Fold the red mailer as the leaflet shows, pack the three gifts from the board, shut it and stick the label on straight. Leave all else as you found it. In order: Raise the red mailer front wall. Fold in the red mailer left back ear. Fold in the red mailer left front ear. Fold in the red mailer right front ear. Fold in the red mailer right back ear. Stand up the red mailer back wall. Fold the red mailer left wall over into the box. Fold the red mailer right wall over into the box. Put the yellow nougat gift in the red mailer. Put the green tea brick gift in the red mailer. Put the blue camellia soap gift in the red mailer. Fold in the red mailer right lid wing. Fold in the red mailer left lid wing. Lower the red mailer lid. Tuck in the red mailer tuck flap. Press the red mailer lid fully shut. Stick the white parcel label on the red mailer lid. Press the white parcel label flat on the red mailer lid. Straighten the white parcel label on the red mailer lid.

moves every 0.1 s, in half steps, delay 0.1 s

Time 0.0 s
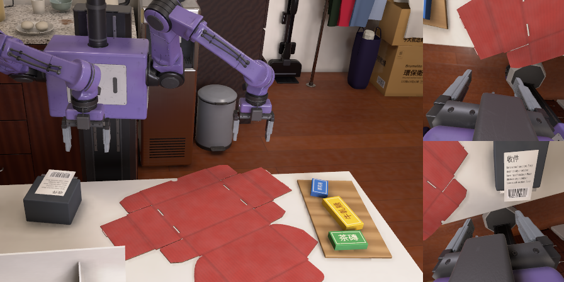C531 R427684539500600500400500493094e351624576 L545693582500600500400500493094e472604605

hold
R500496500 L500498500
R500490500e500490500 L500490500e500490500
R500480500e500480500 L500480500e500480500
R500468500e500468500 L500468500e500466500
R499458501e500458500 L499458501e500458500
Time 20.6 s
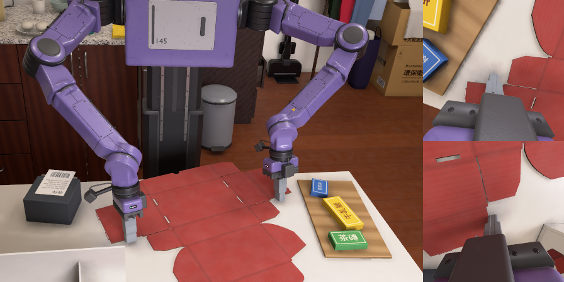C531 R464719487510598481545479413000e402619541 L567719540510598482411500454000e611612593

R502448531497500494500 L467470520506502503500
R506432563493498490512e437458520 L433476548514500506517
R512432595491496487500e424458529 L405480568519500509500
R518444611492496486510e434474531 L395480575519500509517
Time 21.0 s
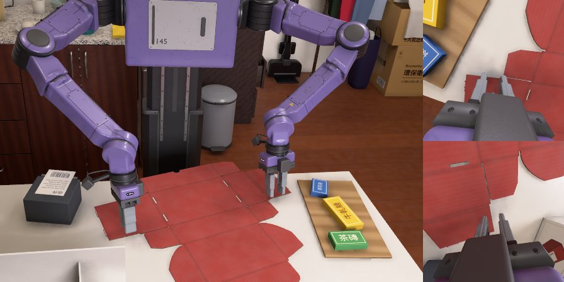C531 R462711493512597479543476413026e394613542 L561715542507599484410500456031e611611592

R525466618493496487500e449490528 L392482572519500509500
R530482622495498488510e462504524 L393486564518500508515
R533494624493498490500e472516520 L389494539514500506500
R533496624493498490510e478522518 L385502514510500505515
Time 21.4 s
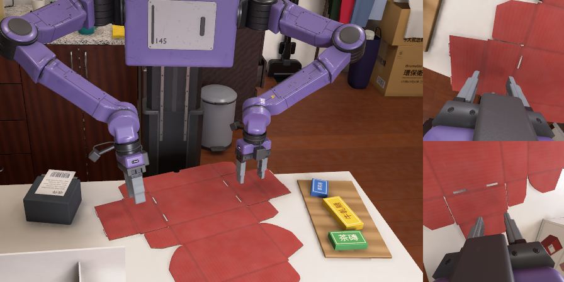C531 R465704514520595475542468415046e384610548 L543711555502600496410500456063e607612585

R533496624492498488500e484528515 L380506491
R535496623493496487512e494532511 L379510481501500501515
R533500622493496487500e501544510 L381516474e405532430
R535508620495496488500e508554509 L388524476e405536441
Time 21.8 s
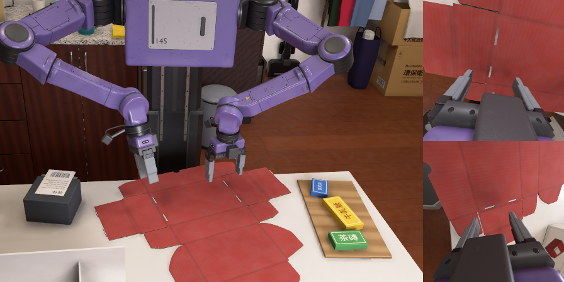C531 R471703536526592470541462417068e381615550 L522712555501600500410501456093e593616570

R532534612492498488500 L420536481e425538463
R530554595492498488500 L455546490e453538484
R519548562493498490500 L485538495e482526498
R512526530 L499520499
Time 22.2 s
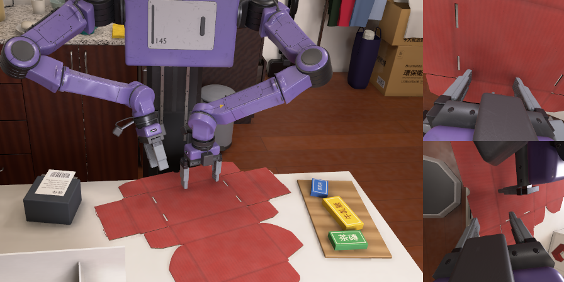C531 R476707555533588467539455420068e384627552 L506718552501600500410501456093e579622562

hold
hold
hold
hold
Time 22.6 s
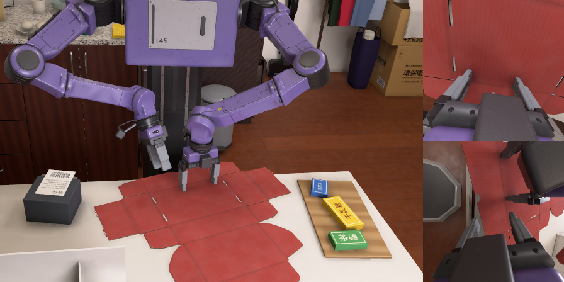C531 R478711559536587466538453421068e385630553 L506719551500600500410500456093e578623562

hold
hold
R500500497
R499500496
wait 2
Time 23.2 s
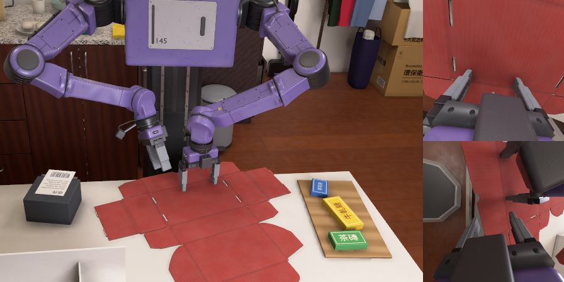C531 R478711559536587466539453421068e385630553 L506719551500600500410500456093e578623562

hold
R506522495
R510544488
R516556479
R517546474
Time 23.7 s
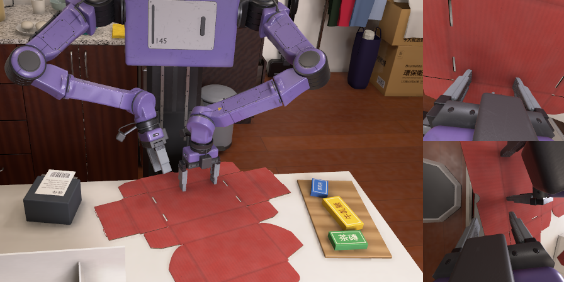C531 R479714558536587466539453421068e386631553 L506719551500600500410500456093e578623562

R514516476
R509484483501498501500
R506460486504498502500
R509450481506500503500
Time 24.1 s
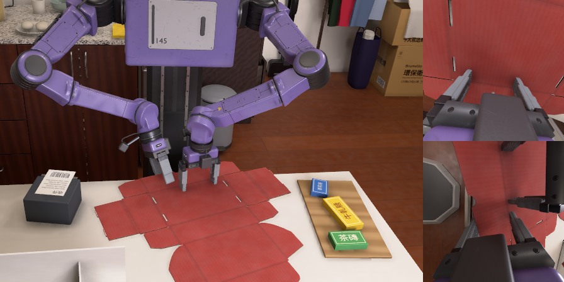C531 R481719555536587467539454421069e390632551 L506719551500600500410500456093e578623562

R514448474508500503500
R517446468508500503497
R520450463508500503500e508462482
R520456460508502503489 L503512503
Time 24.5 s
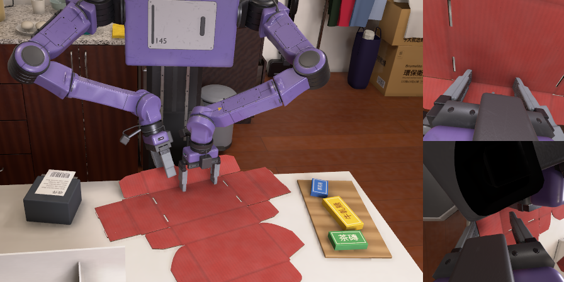C531 R482710552534590472541459419067e390626548 L506719551500600499410500456093e578623562

R520466460510502505500
R519476458510502505489
R519486461507500505500
R516496464506500503491
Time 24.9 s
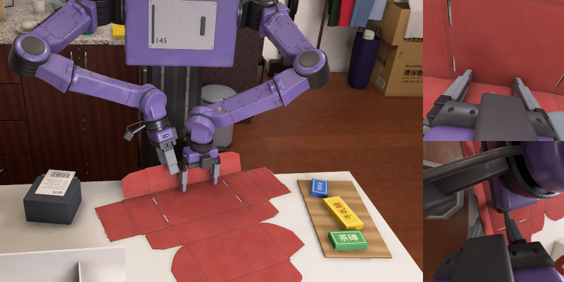C531 R485704546531592477542465416047e392620545 L506719551500600499410500456093e578623562

R511512476
R505526487501500501496
R499538496504500502500
R499540496510500505497e513518499
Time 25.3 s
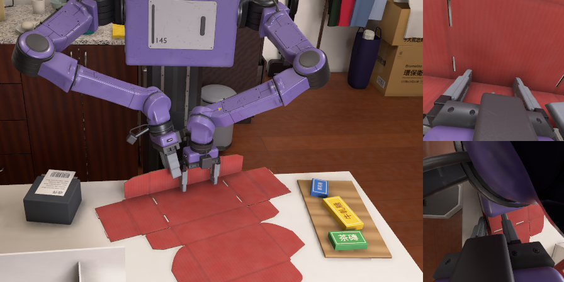C531 R487705543529593480542469415035e395618543 L506719551500600499410500456093e578623562

R499532499521500511500
R497522503531500515489
R494512508536500518500
R492508512536500518489
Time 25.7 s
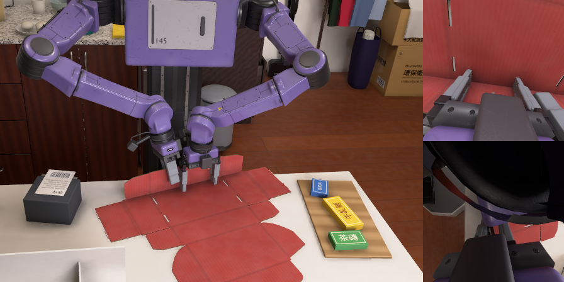C531 R487710544524597491543481412023e399619542 L506719551500600499410500455093e578623562

R492506512525500512500
R496502504514500506488
hold
R499500499
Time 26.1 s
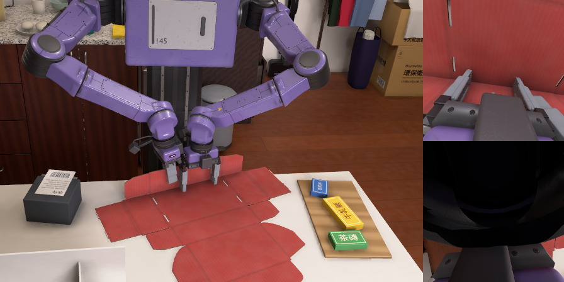C531 R485711546516599507545500411007e403617540 L506719551500600500410500455093e578623562

hold
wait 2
L519486491
L539460478501502501492
L561448457498504507500
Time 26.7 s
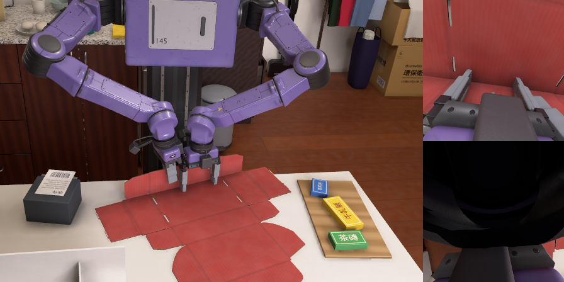C531 R485711546515599508545500411007e403617540 L506719551500600500410500456093e578623562

R501500501500502500500 L571454448495508513486e579466544
R500500503500508500500 L579472444494510520500e585482560
R497500506500516500500 L582482441492512524485e584490570
R494502505503522500500 L583488440492512527500e574494571
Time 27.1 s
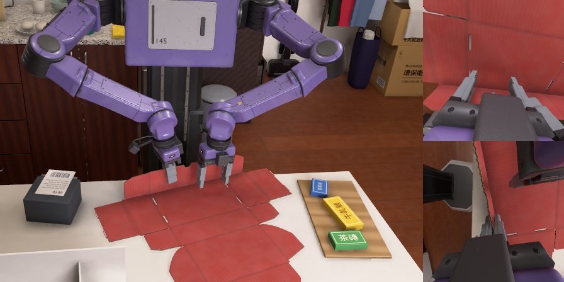C531 R485711546516599507543499410007e403617540 L517711543494600498409493459071e591616568

R497502508503524500500 L580490440490514528486
R501502510503524500500e497508503 L582490441490514528500
R505500512501524499500e500510503 L582490441490514528486
R508500512501524499500e504510502 L582488441490514528500
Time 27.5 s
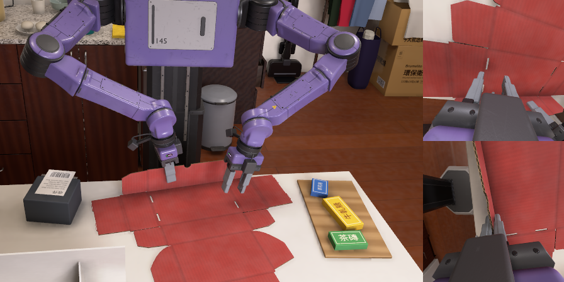C531 R485711547517599505531499405007e402617540 L532709533477597494409476467042e603615581

R507500510501522499500e503504500 L579488441490514528486
R504498507503516494500e490504504 L580488442490514528500
R498494504503508489500e474504510 L580488442490514528486
R496492501504502483500 L580486442490514528500
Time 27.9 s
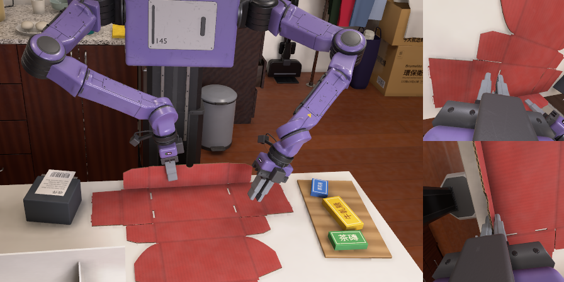C531 R486711548518598502518499402007e402618541 L546706522460591492412459476014e608616589

R494490500504500483500 L574492445490514525500
R496494501505500487500 L545524461494510517500
L511558479
L485568492
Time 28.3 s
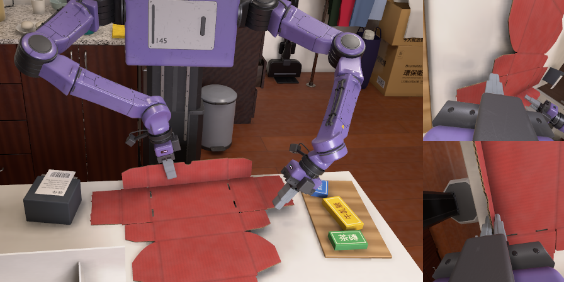C531 R485709548525597503517499401007e396618543 L560706513446584491418445485000e608619589

R500502500 L475552496
L472526496e488520492
L472506496499500501500e493512495
R500504500500500500500 L479492498498500504500
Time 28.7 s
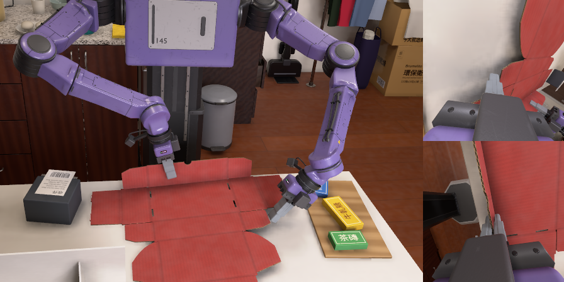C531 R485709548526597504517500401007e396618543 L556715512445583491418444486000e604625585

R503506500500500503500 L485484498498500507500
R506506500498500507500 L482484498498500510500
R508506500498500510500 L476484498498500513500
R507506502498500510500 L465484497498500513500
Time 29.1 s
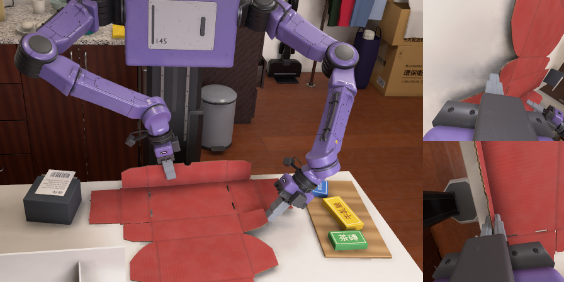C531 R485710548523597503516500401007e398618542 L554714511442581490420442486000e604625586

R506506500500498508500 L455480495498500510500
R503506500 L449474492501500499500
L448470491503502486500
R500502500501498504500 L445472491505500476500
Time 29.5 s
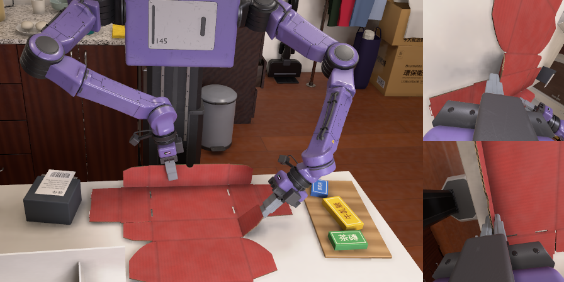C531 R486711549519598502516499401007e402618541 L547710510438578489423437487000e603625585

L442478491504500475500e480470461
L435492489502500482500e472486461
L433504489e466500460
L435522489500500497500e463516466
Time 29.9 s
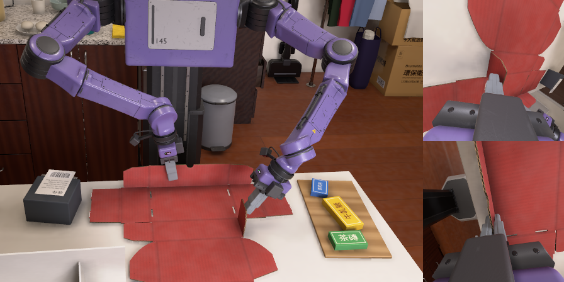C531 R486711548518598503516500401007e402618541 L537706508450586492415449486000e600620578

L440536490
L454546494
L466546496
L483532496
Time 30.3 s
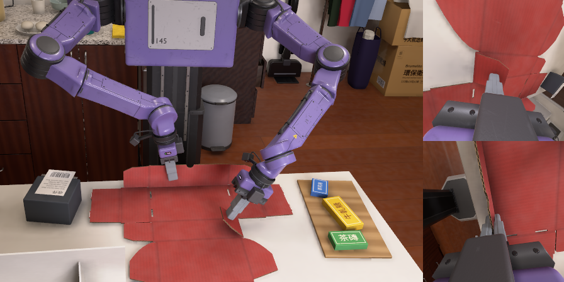C531 R486711548518598503516500401007e402618540 L526712507451587492415450486000e593623572

L493516498
hold
hold
L505456506499510490500
